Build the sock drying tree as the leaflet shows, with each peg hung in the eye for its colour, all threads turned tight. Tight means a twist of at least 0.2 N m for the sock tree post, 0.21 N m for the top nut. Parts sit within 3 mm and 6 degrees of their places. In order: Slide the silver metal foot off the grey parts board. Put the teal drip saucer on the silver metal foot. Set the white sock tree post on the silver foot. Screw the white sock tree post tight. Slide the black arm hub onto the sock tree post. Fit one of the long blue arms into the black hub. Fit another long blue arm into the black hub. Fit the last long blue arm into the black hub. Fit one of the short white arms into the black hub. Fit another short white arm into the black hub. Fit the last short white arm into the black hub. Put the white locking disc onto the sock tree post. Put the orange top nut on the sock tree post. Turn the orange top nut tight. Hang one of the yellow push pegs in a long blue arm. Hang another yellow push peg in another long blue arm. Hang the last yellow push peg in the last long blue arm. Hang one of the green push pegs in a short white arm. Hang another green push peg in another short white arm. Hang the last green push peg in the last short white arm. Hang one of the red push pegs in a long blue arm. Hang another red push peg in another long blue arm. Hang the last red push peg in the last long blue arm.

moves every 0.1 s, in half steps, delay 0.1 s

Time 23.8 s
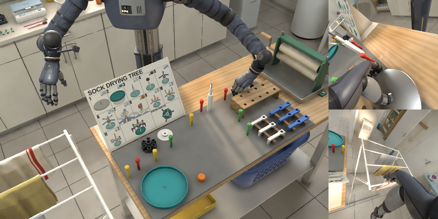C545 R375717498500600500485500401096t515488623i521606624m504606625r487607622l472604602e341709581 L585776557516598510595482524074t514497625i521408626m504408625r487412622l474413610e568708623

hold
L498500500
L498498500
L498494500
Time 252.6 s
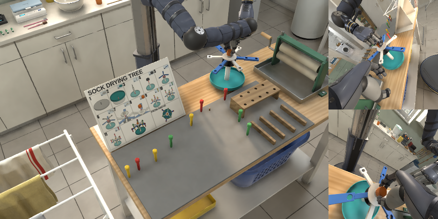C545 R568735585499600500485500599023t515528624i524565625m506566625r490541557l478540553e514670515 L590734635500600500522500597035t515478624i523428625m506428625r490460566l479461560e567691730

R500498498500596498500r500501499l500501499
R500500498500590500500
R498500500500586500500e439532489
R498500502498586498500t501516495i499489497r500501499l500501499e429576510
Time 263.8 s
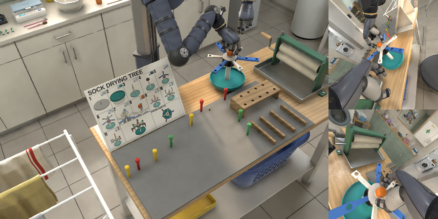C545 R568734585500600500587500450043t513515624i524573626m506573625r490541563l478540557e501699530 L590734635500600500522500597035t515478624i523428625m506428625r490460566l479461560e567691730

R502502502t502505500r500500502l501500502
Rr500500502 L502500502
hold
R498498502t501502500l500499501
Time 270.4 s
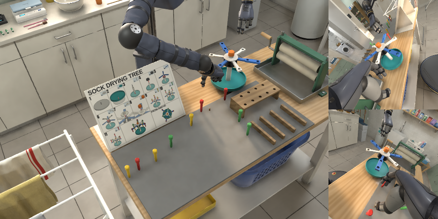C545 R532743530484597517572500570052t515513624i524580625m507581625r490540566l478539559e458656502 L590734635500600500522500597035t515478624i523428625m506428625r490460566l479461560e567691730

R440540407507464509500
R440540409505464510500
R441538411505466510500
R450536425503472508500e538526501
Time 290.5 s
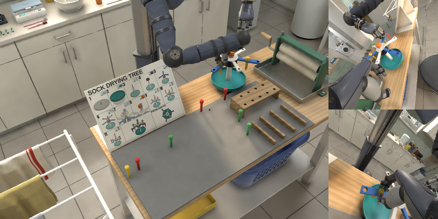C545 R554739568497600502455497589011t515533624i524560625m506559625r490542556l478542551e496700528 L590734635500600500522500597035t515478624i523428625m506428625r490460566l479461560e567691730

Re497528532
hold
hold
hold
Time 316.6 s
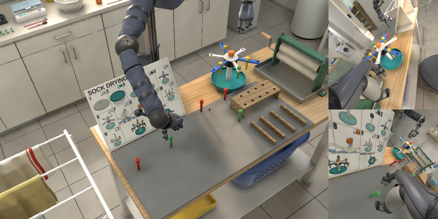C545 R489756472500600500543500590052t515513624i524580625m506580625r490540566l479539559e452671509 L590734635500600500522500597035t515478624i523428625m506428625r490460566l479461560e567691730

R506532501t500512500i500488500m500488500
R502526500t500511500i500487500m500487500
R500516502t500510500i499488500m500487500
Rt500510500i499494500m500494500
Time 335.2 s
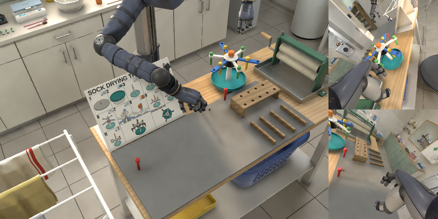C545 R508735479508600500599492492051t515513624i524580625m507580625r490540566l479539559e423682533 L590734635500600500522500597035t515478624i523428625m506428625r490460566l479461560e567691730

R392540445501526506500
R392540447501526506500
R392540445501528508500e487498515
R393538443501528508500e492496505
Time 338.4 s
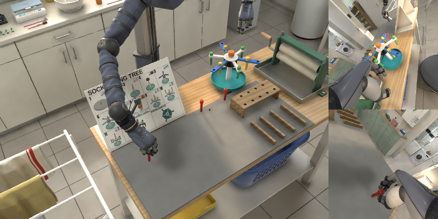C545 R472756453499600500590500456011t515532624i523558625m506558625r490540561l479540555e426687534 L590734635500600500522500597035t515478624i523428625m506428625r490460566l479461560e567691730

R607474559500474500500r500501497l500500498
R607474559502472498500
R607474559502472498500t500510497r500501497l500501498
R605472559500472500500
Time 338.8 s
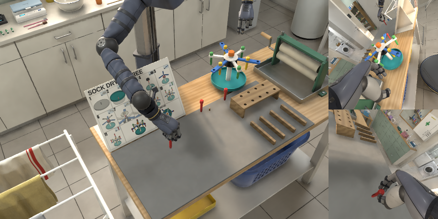C545 R495751466499600500597501474011t515532624i523558625m506558625r490541558l479540553e427686532 L590734635500600500522500597035t515478624i523428625m506428625r490460566l479461560e567691730

R605472559500472500500
R605474561502474498500r500501499l500501499
R605472563502474498500
R603472565500472498500
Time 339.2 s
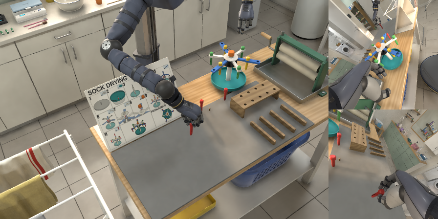C545 R518745479499600500600501494011t515532624i523558625m506558625r490541557l478541551e433686527 L590734635500600500522500597035t515478624i523428625m506428625r490460566l479461560e567691730

R598472569500472498500r499501499
R596474574500472500500
R594472578500472500500
R591472580502470498500
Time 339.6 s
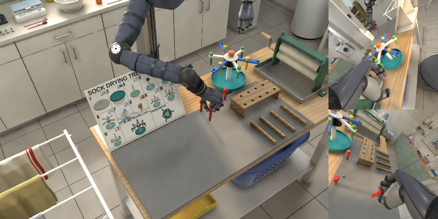C545 R539740495499600499599501515011t515532624i523558625m506558625r489542556l478541551e444687521 L590734635500600500522500597035t515478624i523428625m506428625r490460566l479461560e567691730

R587472584502470498500
R583472587500472498500
R581472591500472500500
R578474595500470500500
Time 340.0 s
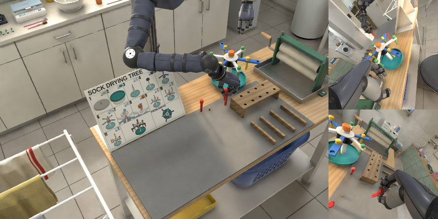C545 R557734513499600499593501537011t515532624i523558625m506558625r489542556l478541551e460691518 L590734635500600500522500597035t515478624i523428625m506428625r490460566l479461560e567691730

R574474597502470498500
R572474598502472498500
R572472598500472500500
R572472598500470500500
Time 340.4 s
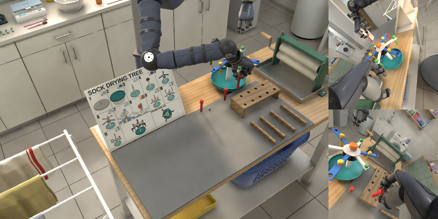C545 R574728534499600499583501556011t515532624i523558625m506558625r489542556l478541551e479696521 L590734635500600500522500597035t515478624i523428625m506428625r490460566l479461560e567691730

R572474597502470500500
R572474598502470500500
R572472598500472498500
R570472596500472498500
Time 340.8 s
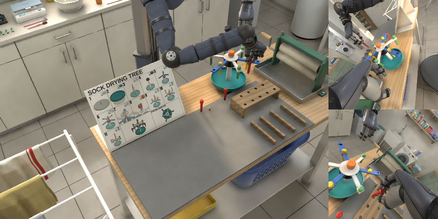C545 R589723555499600500568501573011t515532624i523558625m506558625r489542556l478541551e501696527 L590734635500600500522500597035t515478624i523428625m506428625r490460566l479461560e567691730

R565476590500474500500
R556480577500476500500
R536496551500484498500
R518512526
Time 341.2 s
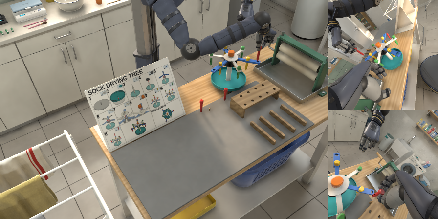C545 R601719572499600499555501583011t515532624i523558625m506558625r489542556l478541551e517693535 L591734635500600500522500597035t515478624i523428625m506428625r490460566l479461560e567691730

R505514508502498498500
hold
R498500498500500500500
hold
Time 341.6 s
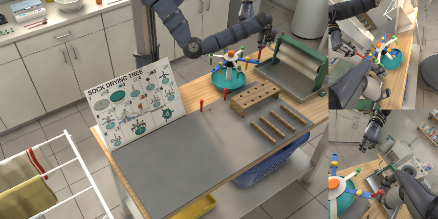C545 R602721573500600500554500584011t515532624i523558625m506558625r489542556l478541551e518694536 L590734635500600500522500597035t515478624i523428625m506428625r490460566l479461560e567691730

hold
R498500502504500500500
R496500502508500501500
R496506500
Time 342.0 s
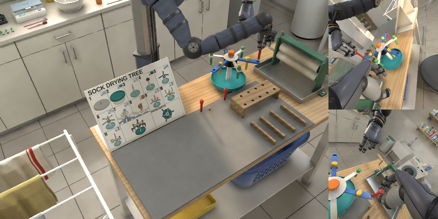C545 R602721573499600503554498584011t515532624i523558625m506558625r489542556l478541551e517694536 L590734635500600500522500597035t515478624i523428625m506428625r490460566l479461560e567691730

R498514500
R500516500
R500514502
R500512502
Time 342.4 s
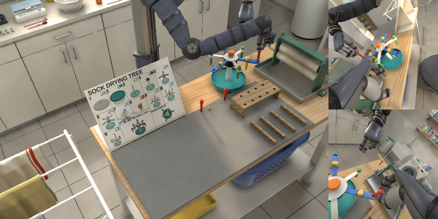C545 R601724573499600503554498584011t515532624i523558625m506558625r489542556l478541551e516695537 L590734635500600500522500597035t515478624i523428625m506428625r490460566l479461560e567691730

R500510500
hold
hold
R498500500t500509498i499493498m500496499r500501500
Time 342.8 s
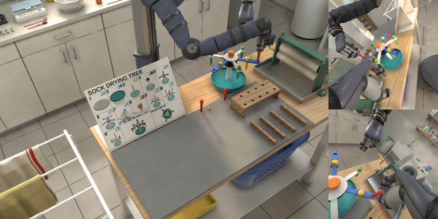C545 R601725573499600503554498584011t515532624i523558625m506558625r489542556l478541551e516696537 L590734635500600500522500597035t515478624i523428625m506428625r490460566l479461560e567691730

hold
R500504500
R500520500
R498538500
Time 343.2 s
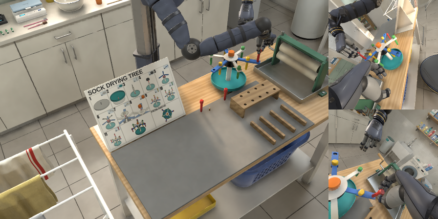C545 R601727573499600503554498584011t514531624i524557625m506558625r490543556l478541551e516696537 L590734635500600500522500597035t515478624i523428625m506428625r490460566l479461560e567691730

R498550500
R500554500
R500544500
R498530502
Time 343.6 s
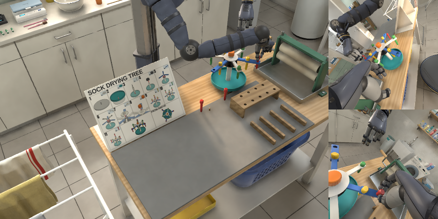C545 R601737573499600503554498584011t513531624i524557625m506558625r490543556l478541551e514699539 L590734635500600500522500597035t515478624i523428625m506428625r490460566l479461560e567691730

R500514502
hold
Rt502509498i499496499m500497499
R498498500
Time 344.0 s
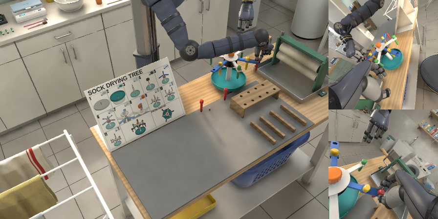C545 R601739573499600503554498584011t513531624i524557625m506558625r490543556l478541551e514700540 L590734635500600500522500597035t515478624i523428625m506428625r490460566l479461560e567691730

Ri499495498
Rt501505499i500497499m500498499
Rt500501500i500499500m500499500
R500498500t500498500i500501500m500501500
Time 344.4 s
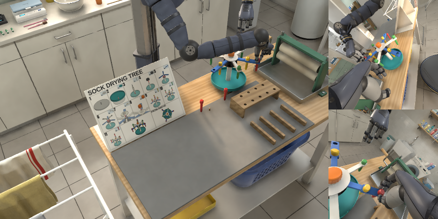C545 R601739573499600503554498584012t513531624i524558626m506559626r490543556l478541551e514700540 L590734635500600500522500597035t515478624i523428625m506428625r490460566l479461560e567691730

Rt500497500i500503500m500503500
R498498500t500496500i500504500m500504500
R498500500t500494500i500510500m500509500r500499502l500500501
R496490498t501486500i500516500m500516500r500497503
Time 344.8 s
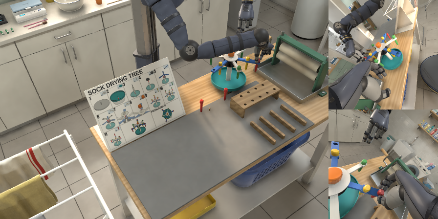C545 R601739573499600503554498584022t513527624i524563626m506563626r490543557l478541551e514700540 L590734635500600500522500597035t515478624i523428625m506428625r490460566l479461560e567691730

R492468495502498500500t501486500i500517500m500517500r500498506l501498505
R477456484504494502500t501490500r500499505l501499503
R451466466506488504500t501496500l501498505
R426480449507480507500r500500502l500499504
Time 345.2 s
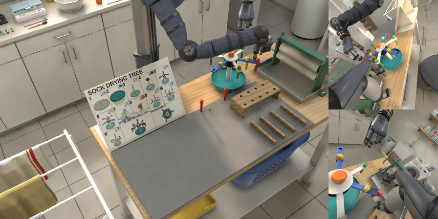C545 R596732570498600505550496586051t514514624i524579626m506580626r490541562l479540556e511698535 L590734635500600500522500597035t515478624i523428625m506428625r490460566l479461560e567691730

R409490438511476509500r500500502
R400494431511474511500r500500502
R398502431511474511500r500500502l501500501
R399510433511476511500r500500502
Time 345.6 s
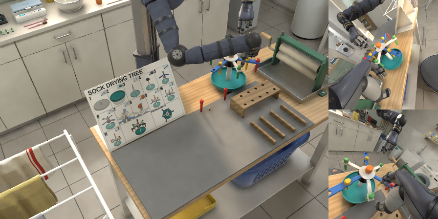C545 R575731556490599512534492594052t515513624i524580626m506580626r490540565l478539559e498697526 L590734635500600500522500597035t515478624i523428625m506428625r490460566l479461560e567691730

R401520435511478513500
R401530435509482513500
R403540435509484513500
R405548438509486513500
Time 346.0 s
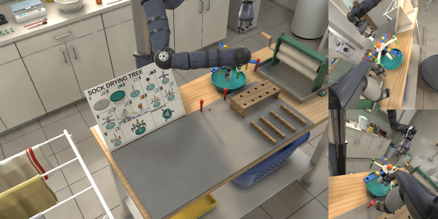C545 R553736543480597517522488597052t515513624i524580626m506580626r490540566l479539559e484694520 L590734635500600500522500597035t515478624i523428625m506428625r490460566l479461560e567691730

R409554440507488513500
R413556442505490510500
R416554445507490511500
R430552454505492510500e483490490
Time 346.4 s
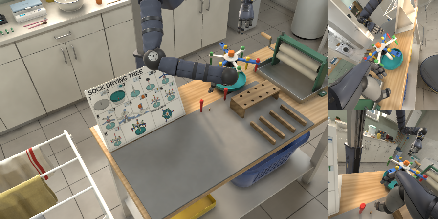C545 R534748530471594520515484598052t515513624i524580626m506580626r490540566l479539559e475693518 L590734635500600500522500597035t515478624i523428625m506428625r490460566l479461560e567691730

R456554472501494506500e497492494
R481544488
R496522496
hold
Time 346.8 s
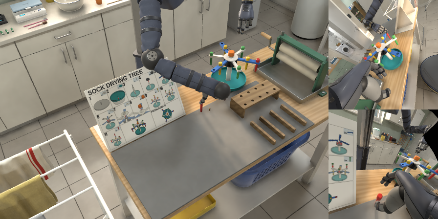C545 R528757526468592520513483598052t515513624i524580626m506580626r490540566l479539559e475692518 L590734635500600500522500597035t515478624i523428625m506428625r490460566l479461560e567691730

hold
hold
R502514502t500508500i500492500m500492500
R504530500t500512500i500487500m500487500
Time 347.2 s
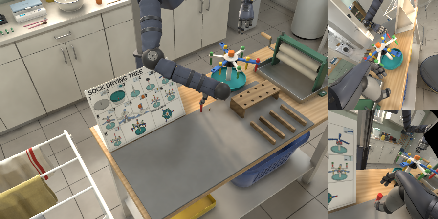C545 R528757526468593520513483598049t515514624i524578626m506579626r490540566l479539559e475693518 L590734635500600500522500597035t515478624i523428625m506428625r490460566l479461560e567691730

R504532500502498502500t500512500i500487500m500487500
R502526500t500511500i500486500m500487500
R500516502500500500500t500510500i500493500m500494500
Rt500510500i500493499m500494499
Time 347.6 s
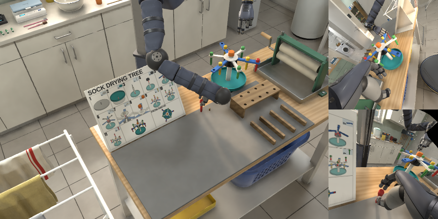C545 R528763527467592521512482598018t515529625i524562626m506563626r490540566l479539559e479695520 L590734635500600500522500597035t515478624i523428625m506428625r490460566l479461560e567691730

Rt500504500m500495499
Rt500500499m500498499
R502494500t501505498i499496499m500498499r500500499l500500499
R504466500t501510496i499495498m500497498r500500497l500500498
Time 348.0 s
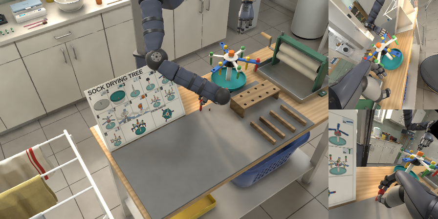C545 R528763527467592521512483598014t515531624i524559625m506560625r490540566l479539559e479695520 L590734635500600500522500597035t515478624i523428625m506428625r490460566l479461560e567691730

R504434502498500498500t501512496i499495498m500496498l501500497
R509406515498498498500t501511497r500500497
R517392536500494500500i499495499r500500497l501501497e486464473
R529394559502488500500e508466475
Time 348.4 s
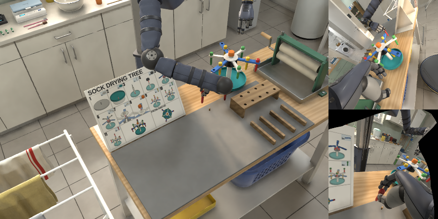C545 R531745530468593519510484598012t515533624i524559625m506560625r490540562l479539556e474689515 L590734635500600500522500597035t515478624i523428625m506428625r490460566l479461560e567691730

R540406576502486502500r500500497l500500498e530474482
R549420588502484502500i498494498r500501497l500500498e549486492
R550430595500482500500e562490499
R544438590500484500500r500501497l500501498e566490504
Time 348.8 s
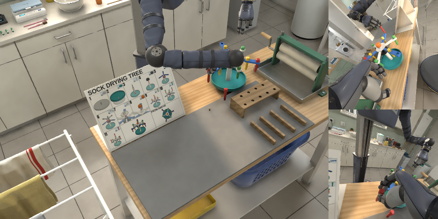C545 R540727548465593514498484599012t515533624i524559625m506560625r490541559l479540553e483685513 L590734635500600500522500597035t515478624i523428625m506428625r490460566l479461560e567691730

R538448575502488500500e559496509
R524478548502492500500
R512504523r500501499l500501499
R503510506502498500500
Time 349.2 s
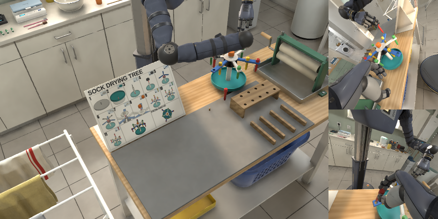C545 R546721559464593512491484598012t515533624i523559625m506560625r490541557l478541552e492685515 L590734635500600500522500597035t515478624i523428625m506428625r490460566l479461560e567691730

hold
hold
hold
R500500502498500496500
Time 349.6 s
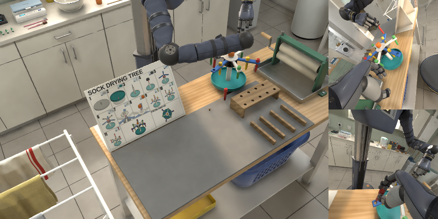C545 R546721559464592513491483598012t515533624i523559625m506560625r490542557l478541551e493686515 L590734635500600500522500597035t515478624i523428625m506428625r490460566l479461560e567691730

R498500502497500494500r499501499
R496506500
R498512500
R500514500
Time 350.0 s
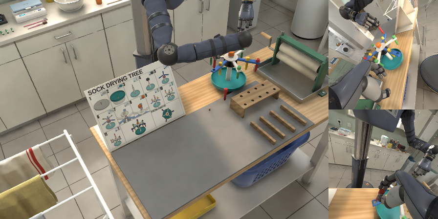C545 R545723559467594511490485598012t515533624i523559625m506560625r489543556l478541551e491686515 L590734635500600500522500597035t515478624i523428625m506428625r490460566l479461560e567691730

R500514500
R500512500498500500500
R500510502
R500506502
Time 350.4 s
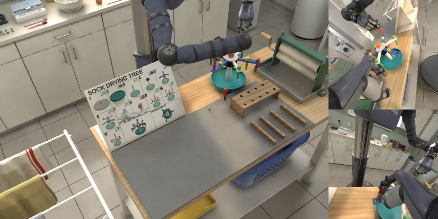C545 R546725559467594511490485598012t515533624i523559625m506560625r489543556l478541551e491686515 L590734635500600500522500597035t515478624i523428625m506428625r490460566l479461560e567691730

hold
hold
R498520498
R498540498502500500500
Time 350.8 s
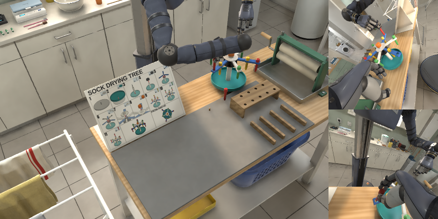C545 R545727559467594511490485598012t515533624i523559625m506560625r489543556l478541551e491687516 L590734635500600500522500597035t515478624i523428625m506428625r490460566l479461560e567691730

R498552500
R500552500
R500544500
R500530500
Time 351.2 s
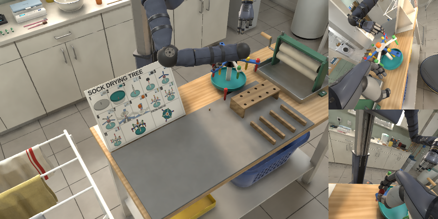C545 R545738559466593512490484598012t515533624i523559625m506560625r489543556l478541551e491690518 L590734635500600500522500597035t515478624i523428625m506428625r490460566l479461560e567691730

R500514500
hold
hold
Rt500509497i500495498m500497499
R500498500t500504499i500498499m500499500
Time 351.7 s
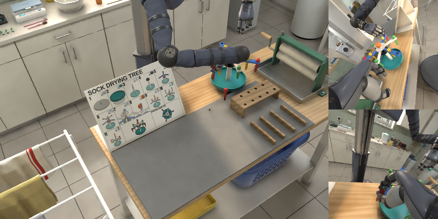C545 R545740559467594512490484598012t515533624i523559625m506560625r489543556l478541551e491691519 L590734635500600500522500597035t515478624i523428625m506428625r490460566l479461560e567691730

Rt500499500i500501500m500501500
Rt500498500i499502500m500502500
R498500500t500497500i499503500m500503500
R498496500t500496500i500504500m500504500
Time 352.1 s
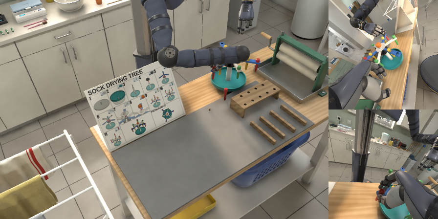C545 R545739559467594511490484598015t514531624i523561625m506562625r489543556l478541551e491691519 L590734635500600500522500597035t515478624i523428625m506428625r490460566l479461560e567691730

R500484498500498498500t500491500i500511500m500509500r500499502l500499502
R504470494500492496500t501484500i500518500m500516500r500498506l500499503
R520468482497480486500r500499505
R535474469494464473500i500509500m500509500l501499505e535476491
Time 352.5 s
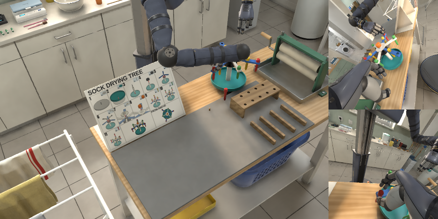C545 R546735558469594510486485598040t515519624i523575625m506575625r490541560l478540554e493689518 L590734635500600500522500597035t515478624i523428625m506428625r490460566l479461560e567691730

R546482458495454465500r500500502e541460485
R550492454497452464500r500500502l501499504e537462487
R542520459499460468500
R526554472500470478500r500500502
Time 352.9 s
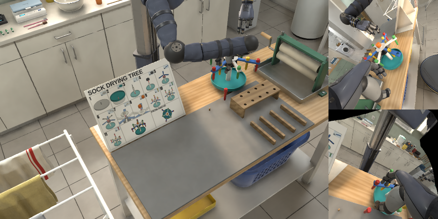C545 R557733549492600500453496588051t515513624i523580625m506580625r490541563l479539558e500683516 L590734635500600500522500597035t515478624i523428625m506428625r490460566l479461560e567691730

R513582485501484488500r500500502l500500501
R504594494501494494500
R500584500r500499501
R500560502
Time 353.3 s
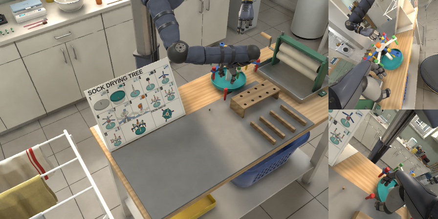C545 R560750546500600501443499582052t515513624i523580625m506580625r490541565l478539559e502688520 L590734635500600500522500597035t515478624i523428625m506428625r490460566l479461560e567691730

R498532500r500499501
R498510500
hold
hold
